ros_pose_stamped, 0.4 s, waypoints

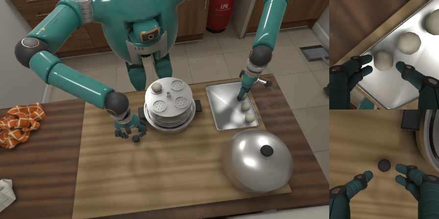R 542 -170 81, 0 0 -100, 0 100 0, 41, tips 0 -30 146, 12 29 147, -12 28 147. L 484 349 48, 0 0 -100, 64 -77 0, 42, tips 0 30 146, 12 -29 147, -12 -29 147. Base. Camera 887 -83 805, -50 8 -86, 27 96 -7
right_pose: {position: {x: 0.5417, y: -0.1696, z: 0.0815}, orientation: {x: 0.001, y: 1.000, z: 0.000, w: 0.002}}
right_gripper: {position: 0.0410}
right_thumb: {thumb_x: 0.0000, thumb_y: -0.0296, thumb_z: 0.1459}
right_index: {index_x: 0.0115, index_y: 0.0288, index_z: 0.1470}
right_middle: {middle_x: -0.0115, middle_y: 0.0283, middle_z: 0.1465}
left_pose: {position: {x: 0.4837, y: 0.3487, z: 0.0478}, orientation: {x: -0.940, y: -0.340, z: -0.002, w: 0.001}}
left_gripper: {position: 0.0424}
left_thumb: {thumb_x: 0.0000, thumb_y: 0.0303, thumb_z: 0.1458}
left_index: {index_x: 0.0115, index_y: -0.0294, index_z: 0.1469}
left_middle: {middle_x: -0.0115, middle_y: -0.0290, middle_z: 0.1468}
base: {forward: 0.0000, left: 0.0000, turn_left: 0.000}

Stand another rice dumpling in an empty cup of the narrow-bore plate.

right_pose: {position: {x: 0.5419, y: -0.1695, z: 0.0819}, orientation: {x: 0.001, y: 1.000, z: 0.000, w: 0.002}}
right_thumb: {thumb_x: 0.0000, thumb_y: -0.0293, thumb_z: 0.1458}
right_index: {index_x: 0.0115, index_y: 0.0289, index_z: 0.1469}
right_middle: {middle_x: -0.0115, middle_y: 0.0284, middle_z: 0.1469}
left_pose: {position: {x: 0.4838, y: 0.3493, z: 0.0396}, orientation: {x: -0.940, y: -0.341, z: -0.002, w: 0.000}}
left_gripper: {position: 0.0265}
left_thumb: {thumb_x: 0.0000, thumb_y: 0.0233, thumb_z: 0.1458}
left_index: {index_x: 0.0115, index_y: -0.0226, index_z: 0.1469}
left_middle: {middle_x: -0.0115, middle_y: -0.0210, middle_z: 0.1468}
